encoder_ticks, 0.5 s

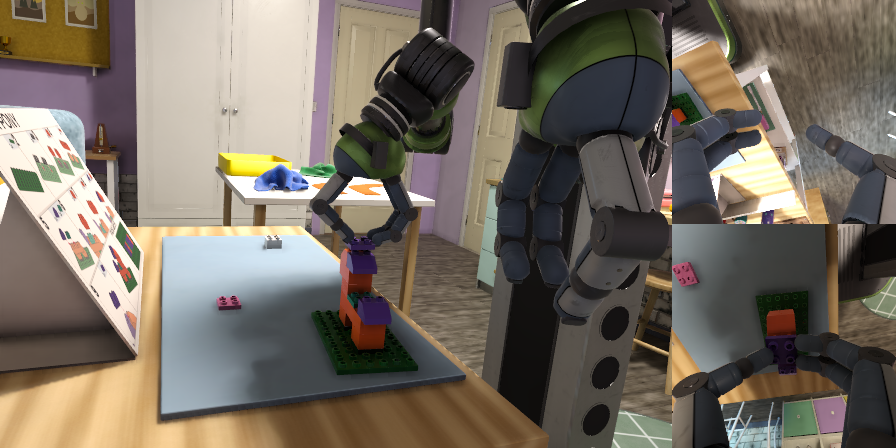R joints -60 4 105 -38 -89 -119, 375 118 128, 1 0 -100, -99 12 -1, 21, tips 0 -19 129, 12 19 131, -12 19 131. L joints 33 -3 123 -19 -84 -153, 416 471 191, 1 1 -100, 43 90 1, 43, tips 0 31 129, 12 -30 131, -12 -30 130. Torso joints 651. Base. Camera 617 661 278, -35 -91 -21, -94 34 7
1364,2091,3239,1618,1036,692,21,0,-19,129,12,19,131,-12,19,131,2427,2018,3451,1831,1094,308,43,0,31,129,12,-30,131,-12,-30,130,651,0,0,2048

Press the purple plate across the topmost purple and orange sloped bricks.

1359,2091,3234,1606,1039,697,6,0,-14,127,12,15,129,-12,15,129,2427,2018,3451,1831,1095,309,43,0,31,129,12,-30,131,-12,-30,130,652,0,0,2048
